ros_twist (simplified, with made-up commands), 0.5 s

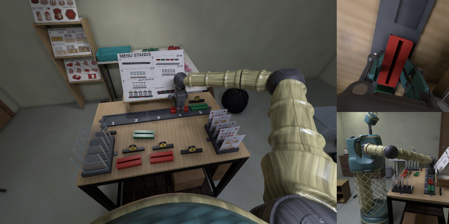R 799 -337 8, 0 -1 -100, 99 -15 0, 49. Base. Head -19 44. Camera 128 -28 680, 68 -23 -69, -32 -95 0

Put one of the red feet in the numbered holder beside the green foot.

twist: {linear: {x: 0.000, y: -0.001, z: -0.001}, angular: {x: 0.01, y: 0.01, z: 0.00}}
gripper: {position: 0.065}
cmd_vel: {linear: {x: 0.000, y: 0.000}, angular: {z: 0.000}}
head: {pan: 0.00, tilt: 0.00}
